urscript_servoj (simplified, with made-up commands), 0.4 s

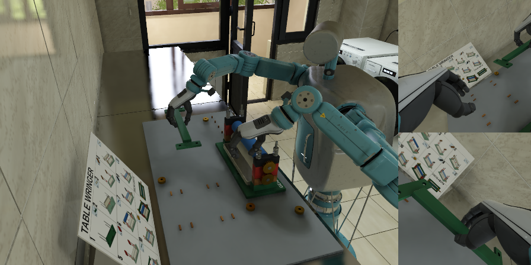R joints 117 -2 -93 52 80 -69 44, 654 52 178, 0 0 -100, 97 25 0, 24, tips 15 28 124, 20 67 125, 4 67 125. L joints 137 88 -89 124 87 -81 53, 452 367 253, 17 -21 -96, -97 -20 -13, 29, tips 15 -25 124, 21 -68 125, 4 -69 125. Torso joints 235. Base. Camera 560 1052 713, 2 -87 -50, -100 -1 -2
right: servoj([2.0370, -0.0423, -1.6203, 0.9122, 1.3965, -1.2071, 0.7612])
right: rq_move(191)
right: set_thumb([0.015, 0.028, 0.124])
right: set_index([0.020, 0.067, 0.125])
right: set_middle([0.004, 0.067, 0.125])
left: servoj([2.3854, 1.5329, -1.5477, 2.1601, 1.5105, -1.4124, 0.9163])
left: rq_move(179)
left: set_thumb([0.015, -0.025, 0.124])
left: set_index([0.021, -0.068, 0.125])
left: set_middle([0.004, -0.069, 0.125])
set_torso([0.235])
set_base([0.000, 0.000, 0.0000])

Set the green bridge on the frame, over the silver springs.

right: servoj([2.1350, 0.0116, -1.5682, 1.2691, 1.3784, -1.3504, 1.0532])
right: rq_move(231)
right: set_thumb([0.018, 0.055, 0.114])
right: set_index([0.020, 0.050, 0.120])
right: set_middle([0.005, 0.057, 0.122])
left: servoj([2.3898, 1.5371, -1.5700, 2.1662, 1.5025, -1.3998, 0.9189])
left: set_thumb([0.015, -0.024, 0.124])
left: set_index([0.021, -0.069, 0.125])
left: set_middle([0.004, -0.068, 0.125])
set_torso([0.240])
set_base([0.000, 0.000, -0.0001])
